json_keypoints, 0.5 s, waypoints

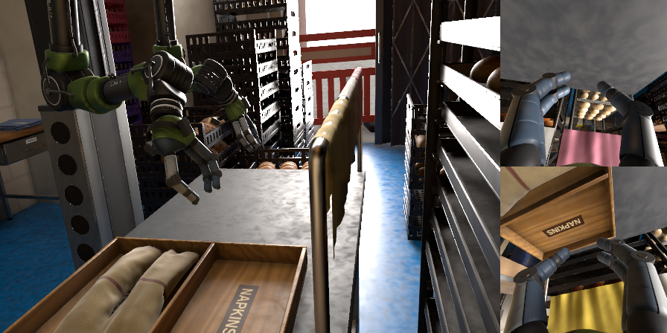R 400 -376 207, 42 -2 -91, 23 97 8, 40, tips 0 -29 145, 12 27 146, -12 28 146. L 371 90 177, 43 -2 -90, -5 100 -4, 40, tips 0 29 146, 12 -27 146, -12 -28 147. Base. Camera 717 -1063 470, -29 91 -29, 96 28 -8
{"right": {"points": [350.0, -374.0, 316.0, 393.6, -405.4, 204.6, 407.0, -347.5, 209.6], "thumb": [0.0, -29.2, 145.3], "index": [11.5, 27.3, 146.3], "middle": [-11.5, 27.8, 146.3]}, "left": {"points": [319.4, 91.9, 284.7, 370.1, 119.4, 175.3, 372.8, 59.9, 177.9], "thumb": [0.0, 29.0, 145.8], "index": [11.5, -27.4, 146.1], "middle": [-11.5, -28.1, 146.7]}, "base": [0.0, 0.0, 0.000]}

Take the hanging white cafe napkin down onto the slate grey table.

{"right": {"points": [410.5, -317.1, 355.4, 448.2, -339.9, 239.8, 427.1, -283.6, 237.5], "thumb": [0.0, -29.5, 145.2], "index": [11.5, 27.7, 146.4]}, "left": {"points": [417.4, 16.9, 361.9, 458.5, 26.3, 245.6, 427.0, -24.6, 245.8], "thumb": [0.0, 29.1, 145.4], "index": [11.5, -27.7, 146.2], "middle": [-11.5, -28.3, 146.2]}, "base": [-0.1, 0.0, 0.000]}
